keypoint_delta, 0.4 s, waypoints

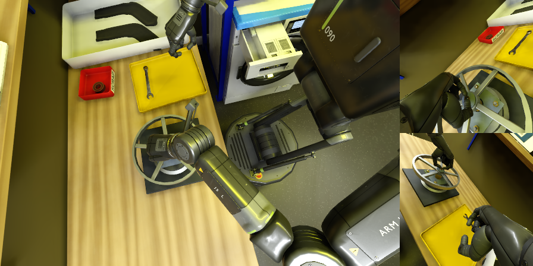R -84 520 468, 0 100 0, -79 0 -62, 13, tips 17 27 106, 18 67 108, 6 44 74, -10 40 66, -21 39 60. L -143 582 144, -3 100 7, 99 4 -11, 3, tips 18 -34 106, 18 -58 108, 6 -45 62, -10 -42 56, -22 -41 51. Base. Camera 710, -5 95 31, 100 6 0

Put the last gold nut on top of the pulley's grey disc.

R500500500t500500500i500500500m500500500l500500500 L500501500504500499495500500t500503500i500497500m500500500r500500501l500500500 B500500500
